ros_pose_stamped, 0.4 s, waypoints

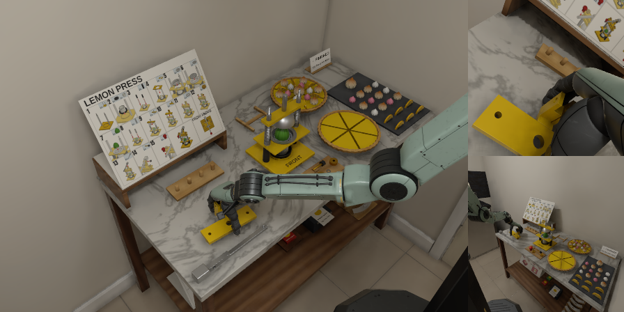R 657 -186 35, -4 5 -100, 58 -81 -6, 98, tips 19 -2 149, 31 115 150, 8 114 150, -13 48 80. Base. Camera 604 616 1116, 2 -70 -71, -100 -2 -1
pose: {position: {x: 0.6568, y: -0.1855, z: 0.0355}, orientation: {x: -0.952, y: -0.304, z: 0.010, w: 0.030}}
gripper: {position: 0.0976}
thumb: {thumb_x: 0.0192, thumb_y: -0.0022, thumb_z: 0.1488}
index: {index_x: 0.0311, index_y: 0.1145, index_z: 0.1503}
middle: {middle_x: 0.0080, middle_y: 0.1144, middle_z: 0.1495}
ring: {ring_x: -0.0133, ring_y: 0.0482, ring_z: 0.0796}
base: {forward: 0.0000, left: 0.0000, turn_left: 0.000}

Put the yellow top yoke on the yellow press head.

pose: {position: {x: 0.6564, y: -0.1856, z: 0.0276}, orientation: {x: -0.952, y: -0.304, z: 0.009, w: 0.029}}
gripper: {position: 0.0977}
thumb: {thumb_x: 0.0193, thumb_y: -0.0022, thumb_z: 0.1488}
index: {index_x: 0.0310, index_y: 0.1147, index_z: 0.1503}
middle: {middle_x: 0.0079, middle_y: 0.1146, middle_z: 0.1495}
ring: {ring_x: -0.0133, ring_y: 0.0482, ring_z: 0.0797}
base: {forward: 0.0001, left: 0.0000, turn_left: 0.000}
